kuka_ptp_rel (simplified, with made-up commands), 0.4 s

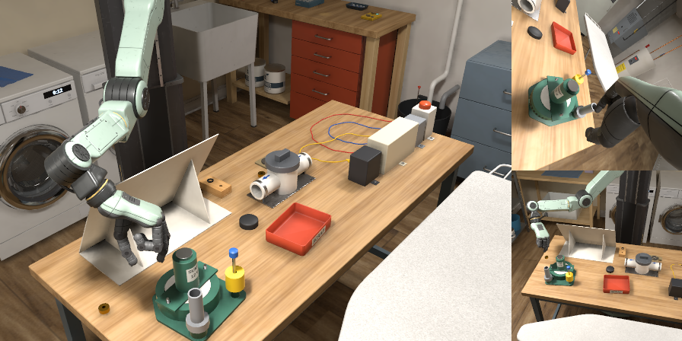R joints 38 44 55 40 -96 -106, 676 -299 1069, 23 -9 -97, 37 93 0, 23, tips 19 27 148, 20 85 150, 8 52 90, -14 48 80. Torso joints 832. Base. Camera 1539 -531 1819, -73 43 -53, 51 86 -1

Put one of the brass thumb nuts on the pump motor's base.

PTP_REL {A1 0.25, A2 1.35, A3 -2.37, A4 -0.11, A5 0.65, A6 0.34}
GRIP(23.1)
